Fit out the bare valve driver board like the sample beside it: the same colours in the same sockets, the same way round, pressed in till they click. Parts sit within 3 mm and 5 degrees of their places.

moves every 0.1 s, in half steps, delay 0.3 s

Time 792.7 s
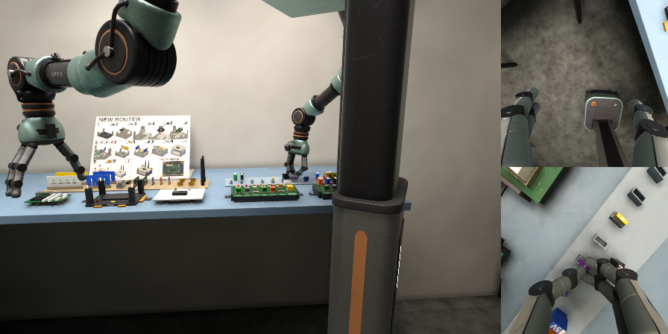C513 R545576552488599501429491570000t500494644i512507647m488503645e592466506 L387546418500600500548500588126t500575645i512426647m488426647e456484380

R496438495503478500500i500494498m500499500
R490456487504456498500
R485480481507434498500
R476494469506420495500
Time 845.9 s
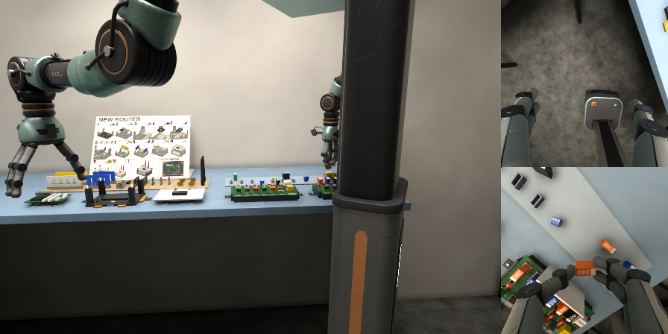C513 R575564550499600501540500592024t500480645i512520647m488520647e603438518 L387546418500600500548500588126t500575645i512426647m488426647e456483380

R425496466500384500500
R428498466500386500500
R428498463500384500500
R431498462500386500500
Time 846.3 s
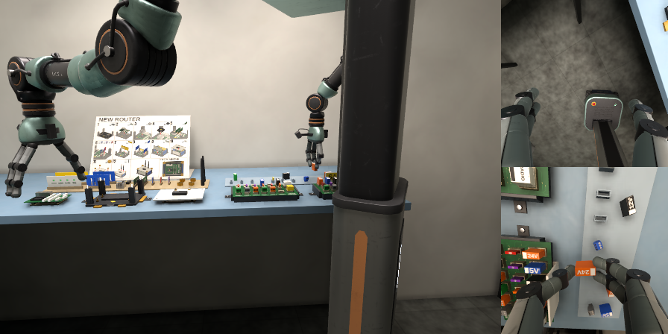C513 R560564544500600501462499592023t500480645i512520647m488520647e603446514 L387546418500600500548500588126t500575645i512426647m488426647e456483380

R430498460500384500500
R430498460500384500500
R430498457500384500500
R434498458501388498500
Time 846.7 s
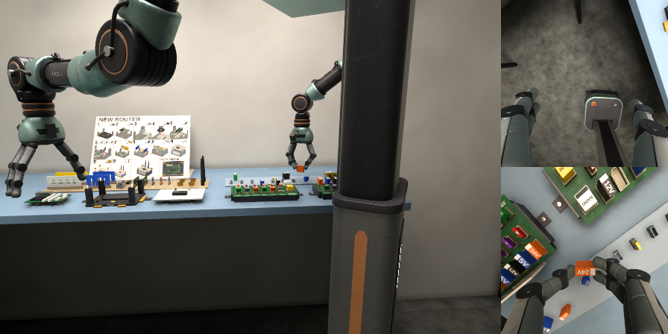C513 R545564537500600500406500535023t500480645i512520647m488520647e600458507 L387546418500600500548500588126t500575645i512426647m488426647e456483380

R434498455501384498500
R438498456500386500500
R446498459500386500500
R455500466500386500500
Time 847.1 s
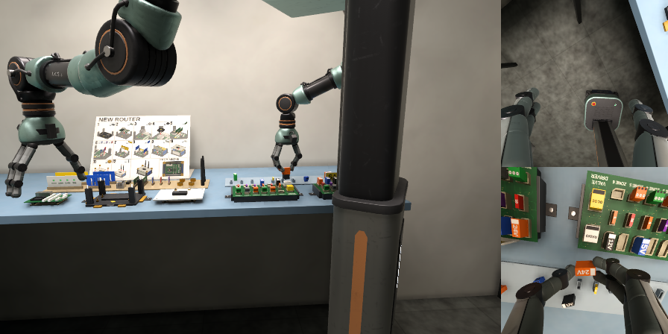C513 R531564528500600500411500454023t500480645i512520647m488520647e594471496 L387546418500600500548500588126t500575645i512426647m488426647e456483380

R469510474500396500500
R481522483500410500500
R492526491500442500500
R498522496500472500500
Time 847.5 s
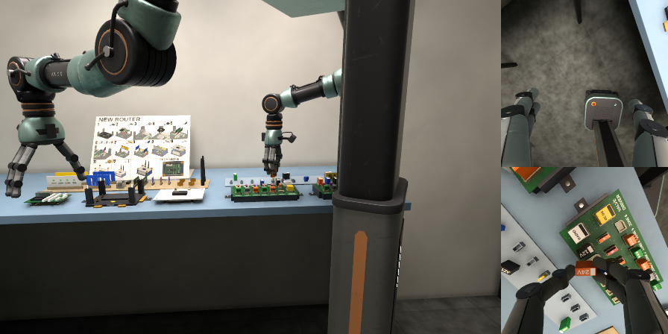C513 R520564521500600500472500404023t500480645i512520647m488520647e587480488 L387546418500600500548500588126t500575645i512426647m488426647e456484380

R501512498500492500500
hold
hold
hold
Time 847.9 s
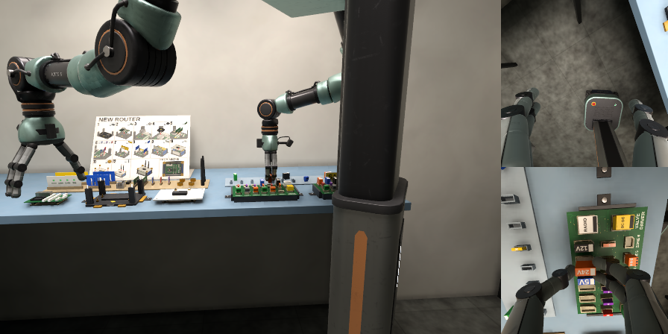C513 R518569519500600500507500400023t500480645i512520647m488520647e584483484 L387546418500600500548500588126t500575645i512426647m488426647e456484380

hold
R501500498
hold
R503502500500498500500
R503502500
R501504498
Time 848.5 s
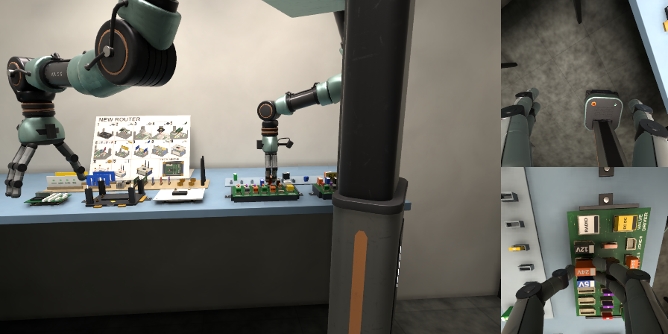C513 R518570519500600500507500400023t500480645i512520647m488520647e583483484 L387546418500600500548500588126t500575645i512426647m488426647e456484380

R501504498
R501504498
hold
R500500497
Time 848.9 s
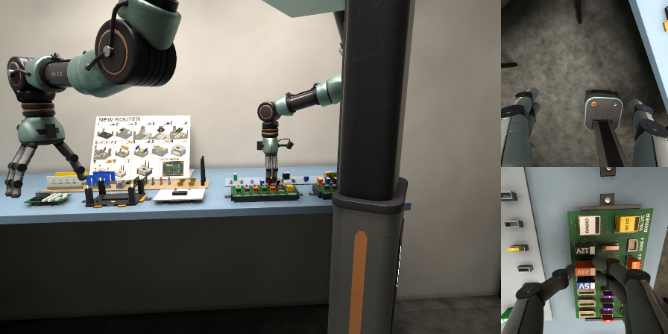C513 R518571519500600500508500400023t500480645i512520647m488520647e583483484 L387546418500600500548500588126t500575645i512426647m488426647e456484380

hold
R500500500
hold
R503500500
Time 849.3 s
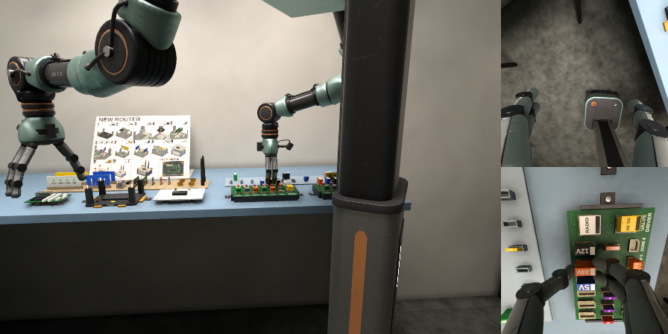C513 R518571519500600500508500400023t500480645i512520647m488520647e583483484 L387546418500600500548500588126t500575645i512426647m488426647e456484380

hold
R501500498
hold
R501500498
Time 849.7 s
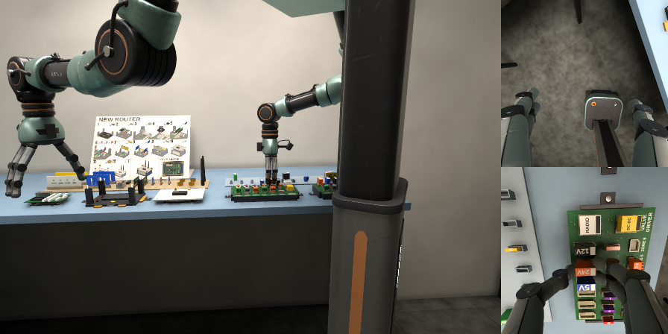C513 R518572519500600500508500400023t500480645i512520647m488520647e583483484 L387546418500600500548500588126t500575645i512426647m488426647e456483380

hold
hold
hold
hold
Rt500502499i500498499m500498499
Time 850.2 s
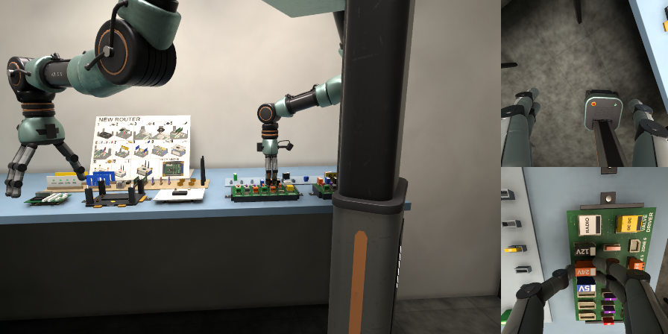C513 R518572519500600500508500400023t500480645i512520647m488520647e582483484 L387546418500600500548500588126t500575645i512426647m488426647e456484380

Rt500501500i500499500m500499500
Rt500498500i500502500m500502500
Rt500497500i500503500m500503500
Rt500496500i500504500m500504500
Ri500504500m500504500
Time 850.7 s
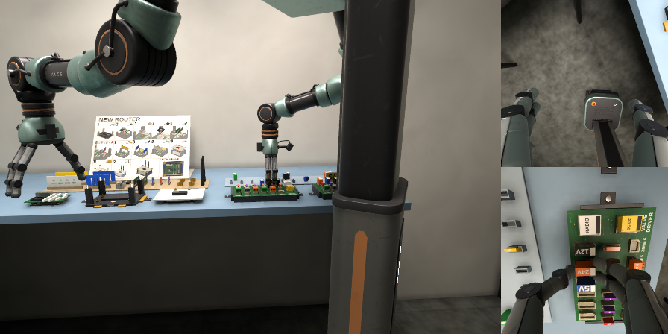C513 R518572519500600500508500400025t500479645i512520647m488520647e582483484 L387546418500600500548500588126t500575645i512426647m488426647e456484380

hold
Rt500498500
R501496498
R501488498
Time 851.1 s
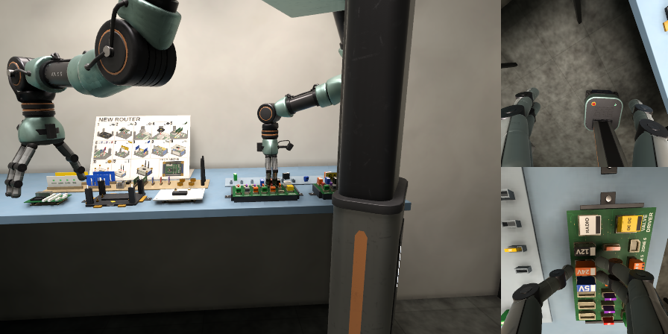C513 R518572519500600500508500400033t500475645i512525647m488525647e582483484 L387546418500600500548500588126t500575645i512426647m488426647e456484380

R502482497502500501500
R501476496
R501478488
R503484480
R505492471
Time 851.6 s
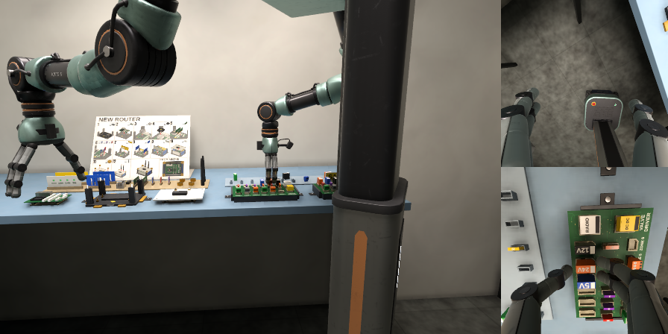C513 R518570519500600500508500400034t500474645i512525647m488525647e584482484 L387546418500600500548500588126t500575645i512426647m488426647e456484380

R504498465
R503502470
R501504483
R502510494
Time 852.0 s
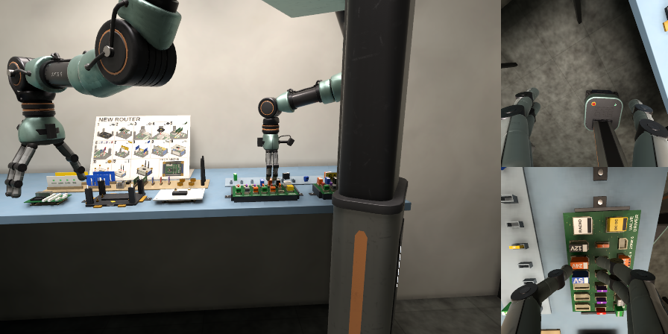C513 R518567515500600501508501400035t500474645i512525647m488525647e586482481 L387546418500600500548500588126t500575645i512426647m488426647e456484380

R506516502
R508520503
R510530503
R512534501t500497502
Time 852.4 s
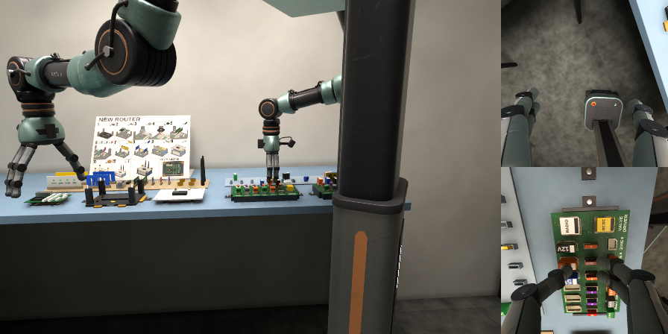C513 R518568512500600501508501400034t500475645i512525647m488525647e586483479 L387546418500600500548500588126t500575645i512426647m488426647e456483380

R513534500t500495503
R512532497494502498500t500493505
R512528497t500492505
R510520493t500490506
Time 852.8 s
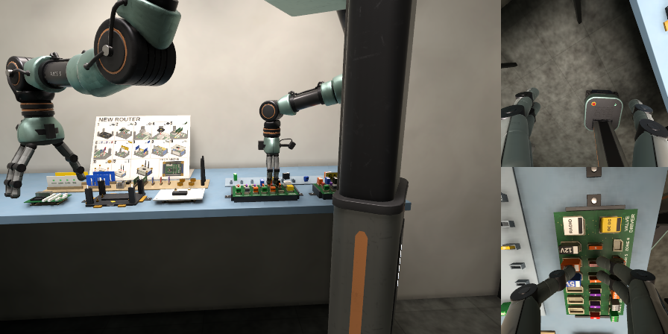C513 R518569514499600504509504400029t500479642i512525647m488525647e585483479 L387546417500600500548500588126t500575645i512426647m488426647e456483380

R507506490t500489506
R504502491t500489506
Rt500490504
Rt500491503
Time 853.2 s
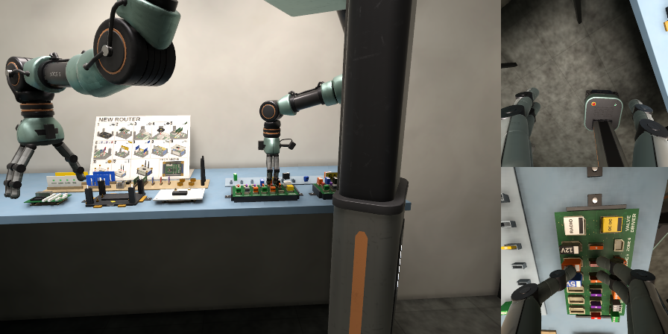C513 R518569513499600504508504400031t500478644i512525647m488525647e586483478 L387546418500600500548500588126t500575645i512426647m488426647e456483380

R504508501t500491502
hold
R503502502t500504500i500495500m500495500
R503490502t500506499
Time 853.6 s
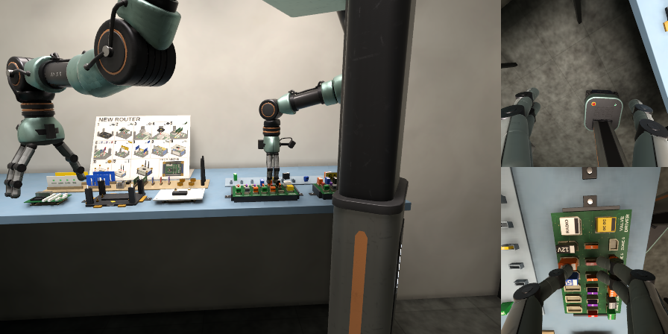C513 R518568512499600502508502400034t500474647i512525647m488525647e586483478 L387546418500600500548500588126t500575645i512426647m488426647e456483380

R511484508497502500500i500495500m500495500
R522484517499506502500t500506498i500498500m500499500
R545490534500514500500t500508498i500496499m500496499
R569494555500524500500t500501500i500498500m500498500
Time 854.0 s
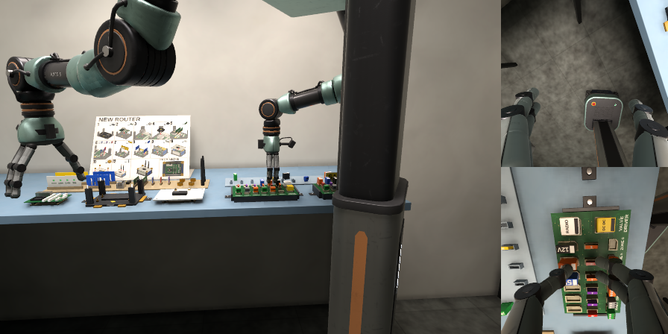C513 R519567512500600501508501400028t500477647i512522647m488522647e587482480 L386546418500600500548500588126t500575645i512426647m488426647e456484380

R588498569500536500500t500499500
R597500577499546502500
R603500579499552502500
R606498576500554500500
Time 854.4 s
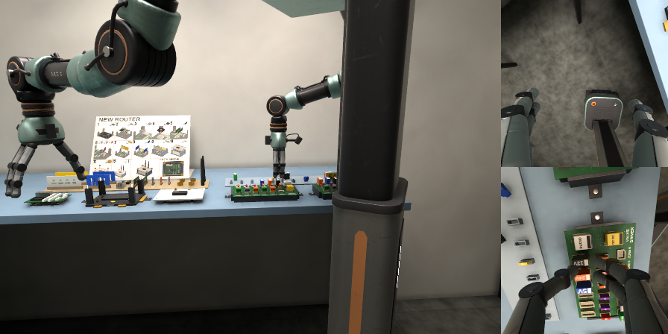C513 R529566521500600501495501400019t500483645i512519646m488519646e596471494 L387546418500600500548500588126t500575645i512426647m488426647e456484380

R605498570500554500500
R605498567500552500500
R607498564500552500500
R610496564500554500500
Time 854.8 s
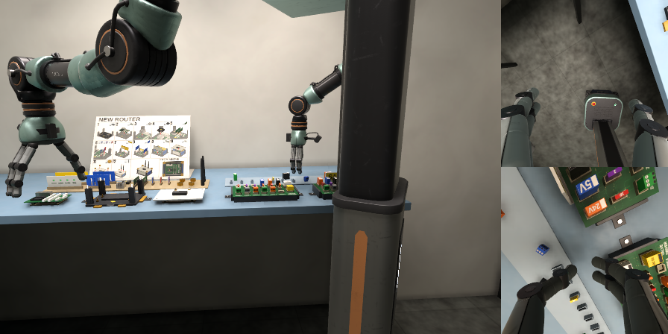C513 R551566538500600501459500409021t500480645i512518647m488519647e603452510 L387546418500600500548500588126t500575645i512426647m488426647e456483380

R610498561502552501500
R611498559502550501500
R610506554500546500500
R601518549500536500500
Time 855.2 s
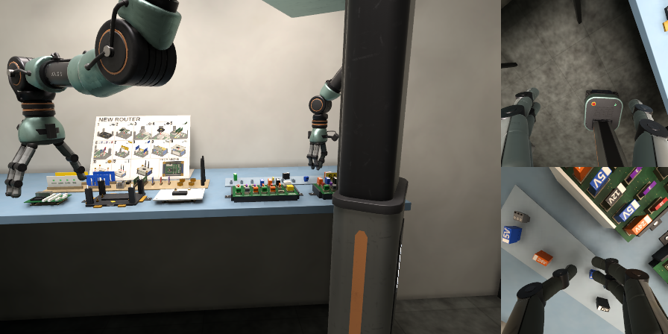C513 R573566552500600500427500431021t500480645i512518647m488519647e603442516 L387546418500600500548500588126t500575645i512426647m488426647e456483380

R577526534500524500500
R547524518500514500500
R524516505
R507506498501502498500
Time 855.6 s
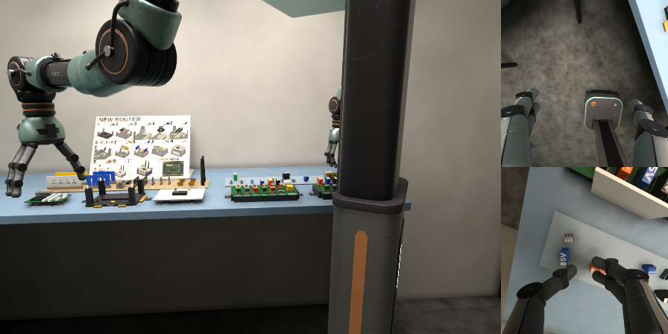C513 R595568564499600501411499455021t500480645i512518647m488519647e601449513 L387546418500600500548500588126t500575645i512426647m488426647e456483380

hold
hold
hold
hold
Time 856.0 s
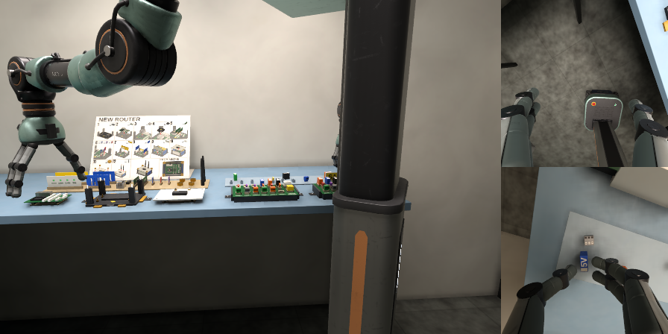C513 R599572565499600501409500459021t500480645i512518647m488519647e600453512 L387546418500600500548500588126t500575645i512426647m488426647e456483380

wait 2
R501500498
R504504498500502500500
R504510498
R502514497500502500500
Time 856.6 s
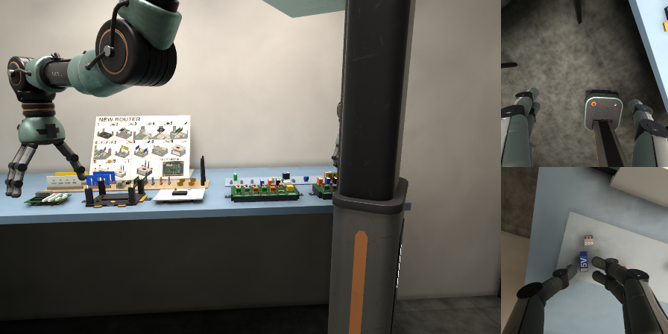C513 R599571565500600501409500459021t500480645i512518647m488519647e599453512 L387546418500600500548500588126t500575645i512426647m488426647e456483380

R501516496
R501516496t500504500i500496500m500496500
R501510498t500505500i500495500m500495500
R501506498t500505500i500495500m500495500
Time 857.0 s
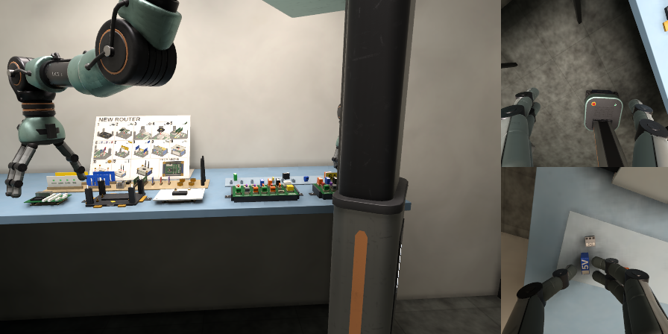C513 R599574565500600501408500460021t500480645i512518647m488519647e597457511 L387546418500600500548500588126t500575645i512426647m488426647e456483380

Rt500505500i500495500m500495500
R500498497t500503499i500497499m500497499
Rt500506498i500495498m500495498
Rt500506497
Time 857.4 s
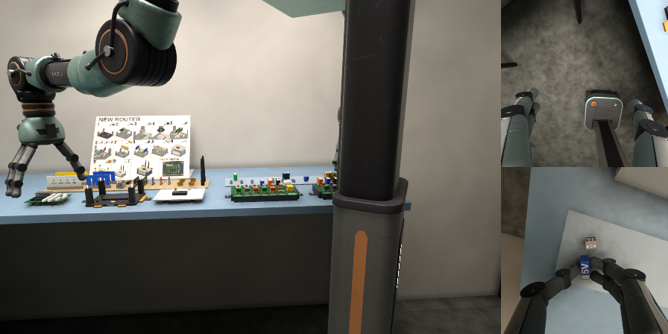C513 R599577565500600501408500460012t500485645i512514647m488514647e595460511 L387546418500600500548500588126t500575645i512426647m488426647e456483380

Rt500507497i500495498m500495498
Rt500506498
R501494498
R501482498
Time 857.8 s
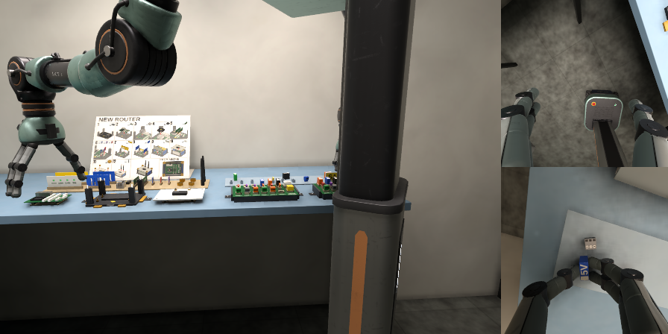C513 R599577565500600501408500460009t500487645i512512646m488513646e595460511 L387546418500600500548500588126t500575645i512426647m488426647e456483380

R500464497502502501500
R494442495502514501500
R484432488500528500500
R463450477499544502500
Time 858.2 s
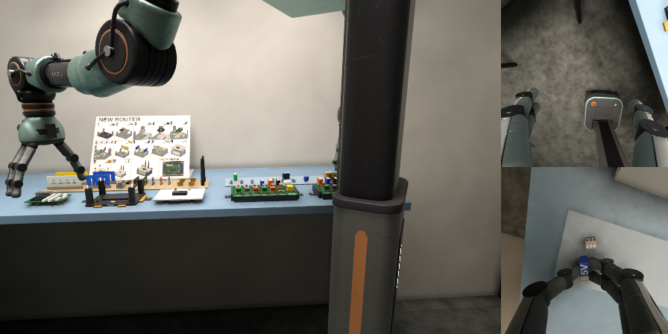C513 R599575565500600501408500461009t500487645i512512646m488513646e598455511 L387546418500600500548500588126t500575645i512426647m488426647e456483380

R445476470499560502500
R436492469499568502500
R431494468500568500500
R431496465500568500500
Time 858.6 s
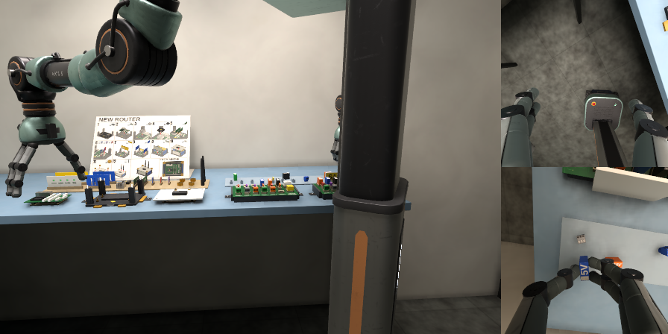C513 R594564562499600501401500483009t500487645i512512646m488513646e603440517 L387546418500600500548500588126t500575645i512426647m488426647e456483380

R434496465499566502500
R428498463499570502500
R423498462499572502500
R421498462500572500500
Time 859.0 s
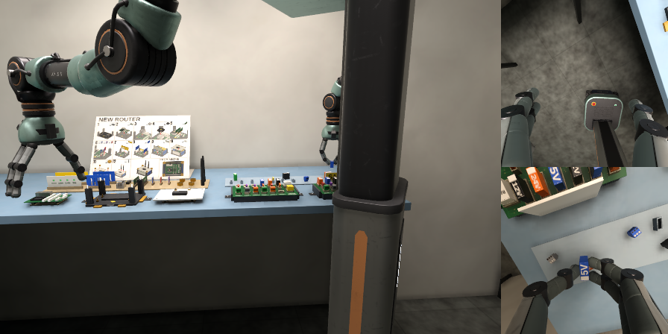C513 R580564556500600501405500530009t500487645i512512646m488513646e602438519 L387546418500600500548500588126t500575645i512426647m488426647e456483380

R417496460500576500500
R408498455500584500500
R405498453500590500500
R396498449500598500500
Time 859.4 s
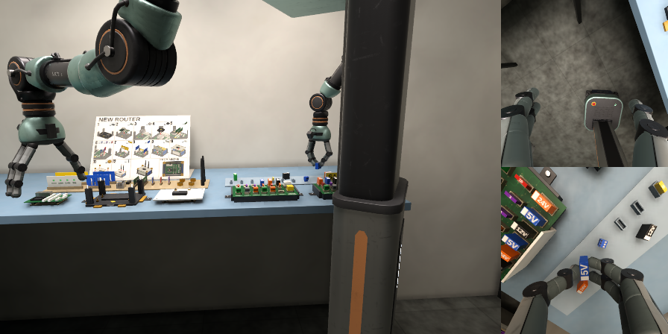C513 R564564549500600501431500573009t500487645i512512646m488513646e602444516 L387546418500600500548500588126t500575645i512426647m488426647e456483380

R390496446500602500500
R382498443502608501500
R381498442503610500500
R381498442501610498500
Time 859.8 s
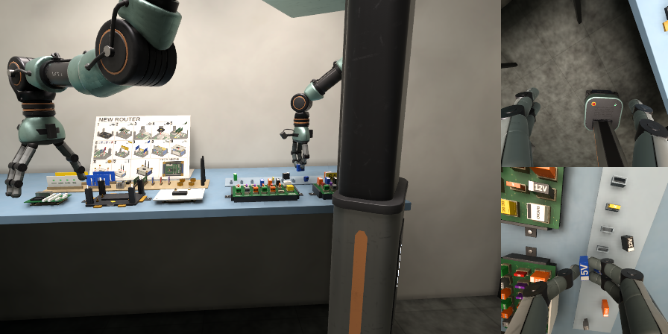C513 R543564539501600500490500599009t500487645i512512646m488513646e598461506 L387546418500600500548500588126t500575645i512426647m488426647e456483380

R381496442500610500500
R386498446502610501500
R393500449503608500500
R417510460503590500500
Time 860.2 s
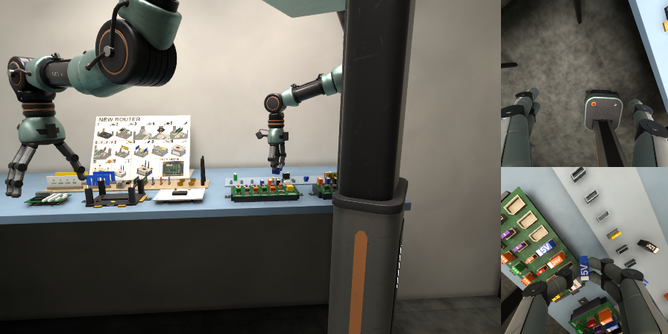C513 R518563528502600500563499578009t500487645i512512646m488513646e582481491 L387546418500600500548500588126t500575645i512426647m488426647e456483380

R446522472502566501500
R478526486500538500500
R495522496500516500500
R503514500
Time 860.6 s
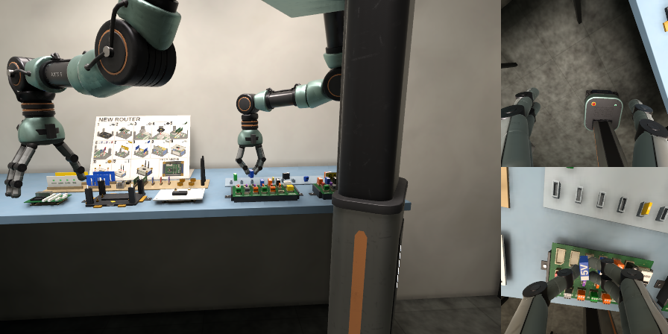C513 R498565518502600501598498519009t500487645i512512646m488513646e564491479 L386546418500600500548500588126t500575645i512426647m488426647e456484380

hold
R501498498
hold
hold
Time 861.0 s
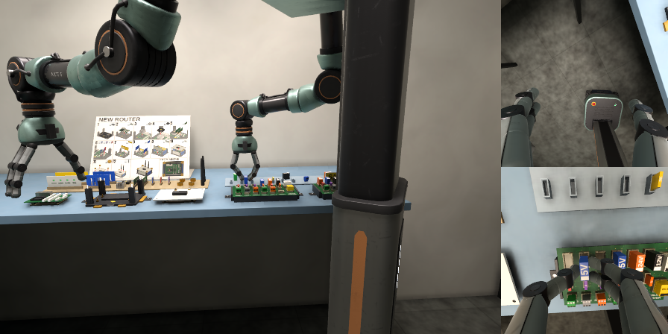C513 R496569517502600500600498507009t500487645i512512646m488513646e562491478 L387546418500600500548500588126t500575645i512426647m488426647e456484380

hold
hold
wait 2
R503500500
hold
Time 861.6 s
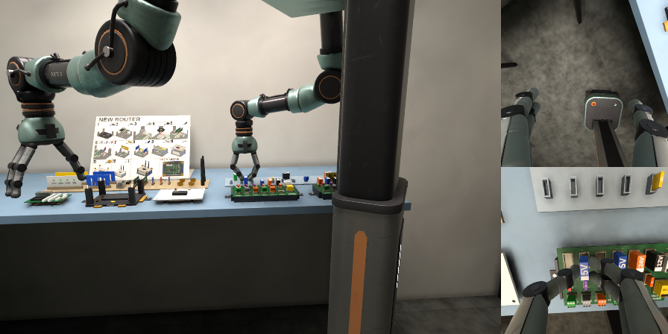C513 R496569517502600500600498507009t500487645i512512646m488513646e562491478 L387546418500600500548500588126t500575645i512426647m488426647e456484380

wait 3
R503500500
R502502501497500500500
R502504501
R500504500
R501504498
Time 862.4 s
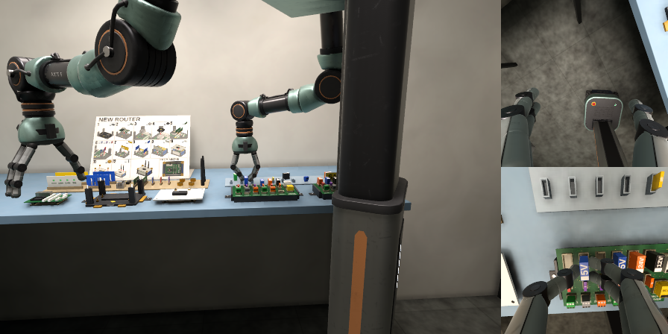C513 R497570517502600500600498507009t500487645i512512646m488513646e562491479 L387546418500600500548500588126t500575645i512426647m488426647e456484380

R501504498
R504502498
R502500497
hold
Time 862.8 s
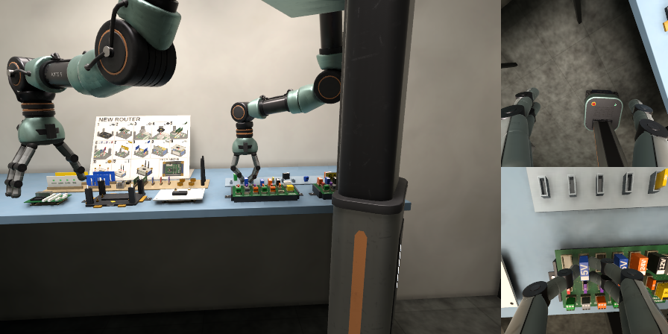C513 R496571518502600499600498507009t500487645i512512646m488513646e561491479 L387546418500600500548500588126t500575645i512426647m488426647e456484380

R498500499
hold
hold
R503500500
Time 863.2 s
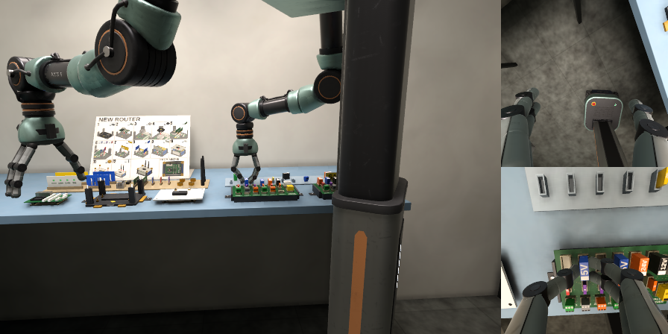C513 R497571518502600499600498507009t500487645i512512646m488513646e561491479 L387546418500600500548500588126t500575645i512426647m488426647e456484380

hold
hold
hold
hold
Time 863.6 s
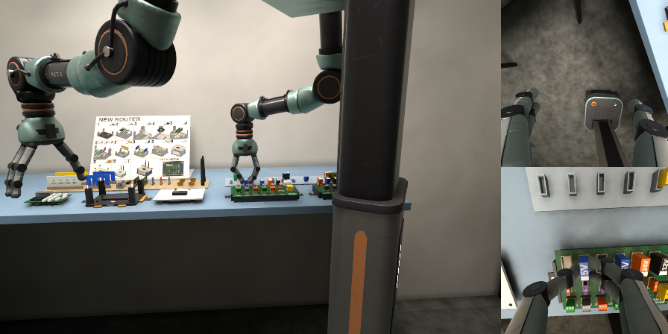C513 R496572518502600499600498507009t500487645i512512646m488513646e561491479 L387546418500600500548500588126t500575645i512426647m488426647e456484380

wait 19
R501494498
R501490498
R501488498
R501490498
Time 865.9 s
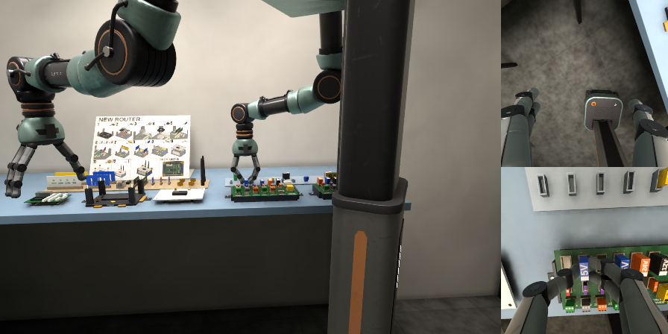C513 R496571518502600499600498508009t500487645i512512646m488513646e561491479 L387546418500600500548500588126t500575645i512426647m488426647e456484380

R501492498t500507497i500496499m500496499
hold
hold
hold
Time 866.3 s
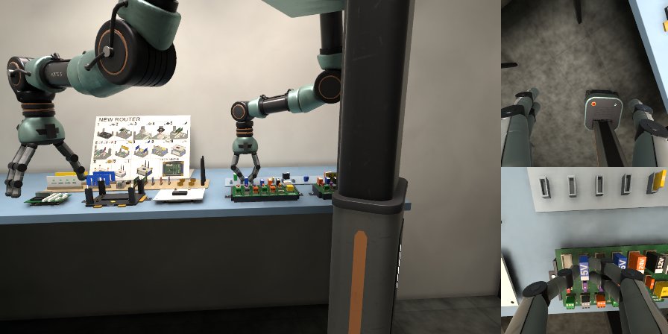C513 R496570518502600499600498508009t500487645i512512646m488513646e562491479 L387546418500600500548500588126t500575645i512426647m488426647e456484380

hold
hold
hold
R501498498500502500500
R501500498
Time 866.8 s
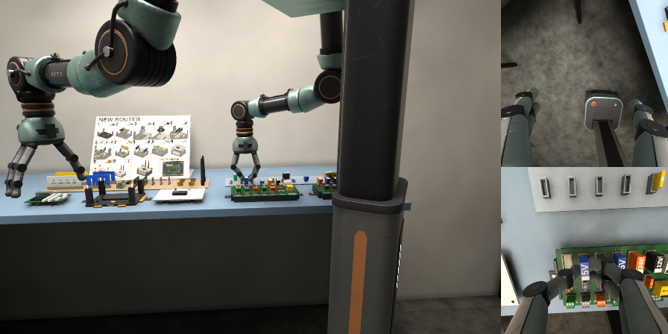C513 R496570518502600499600498508009t500487645i512513647m488513647e562491479 L387546418500600500548500588126t500575645i512426647m488426647e456484380

R501502498500502500500
R500502500500502497500
R500504500
R502504501
R503504500
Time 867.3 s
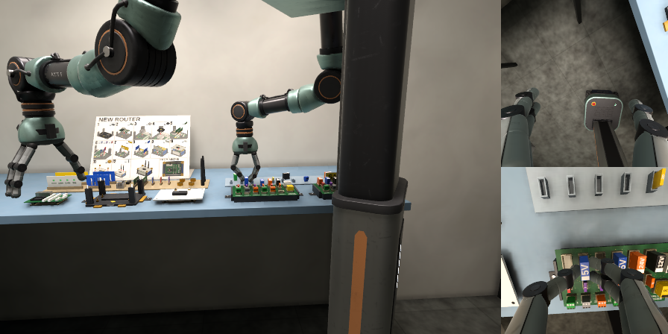C513 R496570518503600499600497506009t500487645i512513647m488513647e561491479 L387546418500600500548500588126t500575645i512426647m488426647e456484380

R504502498
R502500497
R501500496
hold
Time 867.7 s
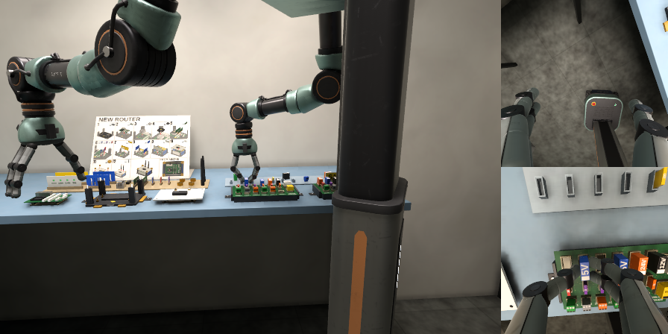C513 R496571518503600499600497506009t500487645i512513647m488513647e561491479 L387546418500600500548500588126t500575645i512426647m488426647e456484380

R500500500
hold
hold
hold
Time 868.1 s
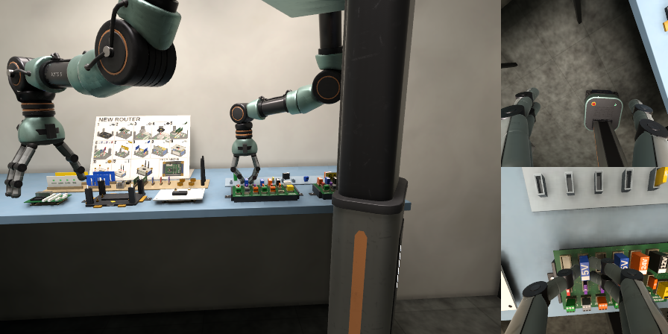C513 R496572518503600499600497506009t500487645i512513647m488513647e560491479 L387546418500600500548500588126t500575645i512426647m488426647e456484380

R503500500
hold
hold
R501498498t500505498i500494498m500495498
